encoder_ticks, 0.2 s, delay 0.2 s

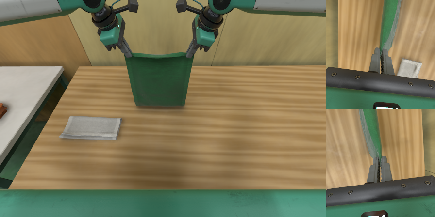R joints 119 36 -109 103 104 -63 -26, 620 -99 1140, 27 26 -93, 96 -3 28, 5. L joints 113 40 -102 102 102 -69 -32, 623 130 1140, 26 -26 -93, -96 2 -27, 4. Torso joints 652. Base. Head 0 52. Camera 131 0 1435, 61 0 -79, 0 -100 0
3401,2455,805,3217,3234,1332,1747,5,3337,2509,885,3213,3208,1268,1684,4,652,0,0,2048,2047,2640

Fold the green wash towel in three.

3395,2414,822,3073,3272,1300,1632,3,3345,2446,892,3073,3235,1251,1617,0,651,0,0,2048,2046,2640
